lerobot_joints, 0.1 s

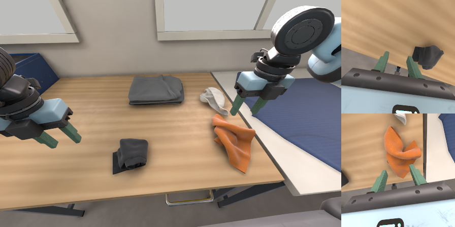R joints 140 57 -89 114 105 -100 59, 460 -269 959, 0 1 -100, 0 -100 -1, 60. L joints 122 59 -69 124 -79 107 -104, 419 267 934, 0 0 -100, 17 -99 0, 49. Torso joints 310. Base. Head -6 46. Camera 224 -8 1212, 70 -7 -72, -10 -99 0
{"right_j1.pos": 140.3, "right_j2.pos": 56.5, "right_j3.pos": -88.7, "right_j4.pos": 113.9, "right_j5.pos": 105.2, "right_j6.pos": -99.8, "right_j7.pos": 59.1, "right_grip.pos": 55, "left_j1.pos": 121.9, "left_j2.pos": 59.2, "left_j3.pos": -69.1, "left_j4.pos": 124.1, "left_j5.pos": -79.1, "left_j6.pos": 106.6, "left_j7.pos": -103.9, "left_grip.pos": 44, "t1.pos": 310.2, "forward.pos": 0.0, "left.pos": 0.0, "turn_left.pos": 0.0, "pan.pos": -5.8, "tilt.pos": 45.7}

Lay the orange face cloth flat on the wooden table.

{"right_j1.pos": 140.4, "right_j2.pos": 56.7, "right_j3.pos": -88.7, "right_j4.pos": 114.4, "right_j5.pos": 105.3, "right_j6.pos": -99.8, "right_j7.pos": 60.9, "right_grip.pos": 55, "left_j1.pos": 121.8, "left_j2.pos": 59.2, "left_j3.pos": -69.1, "left_j4.pos": 124.1, "left_j5.pos": -79.1, "left_j6.pos": 106.5, "left_j7.pos": -103.9, "left_grip.pos": 44, "t1.pos": 310.2, "forward.pos": -0.1, "left.pos": 0.0, "turn_left.pos": 0.0, "pan.pos": -5.7, "tilt.pos": 45.6}
